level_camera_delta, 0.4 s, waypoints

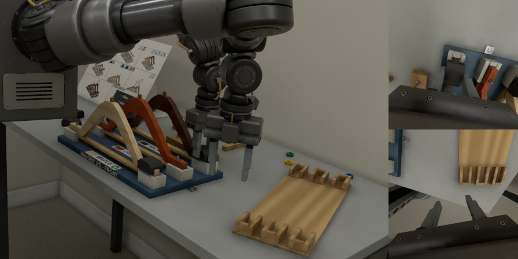R 107 396 972, 0 100 0, 97 0 -26, 58. L 67 472 1287, 0 100 0, -75 0 -67, 37. Base. Camera 1359, 3 30 95, 100 -9 0

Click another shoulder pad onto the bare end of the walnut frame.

R502500500500500500500 L500492501500500500463 B500500500
